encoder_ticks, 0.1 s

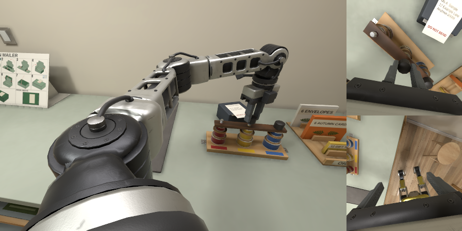R joints 130 6 -92 69 -53 105 -112, 398 15 380, 0 0 -100, 0 -100 0, 110. L joints 90 58 -82 71 -93 97 105, 507 421 140, 0 0 -100, 100 4 0, 31. Torso joints 357. Base. Head 69 33. Camera 72 83 451, 31 78 -54, 93 -36 0
3526,2116,1003,2835,1446,3247,770,110,3073,2707,1110,2853,994,3157,3240,31,357,0,0,2048,2829,2420

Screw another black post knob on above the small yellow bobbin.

3526,2116,1003,2834,1446,3247,770,110,3061,2709,1109,2855,992,3144,3240,21,357,0,0,2048,2829,2420
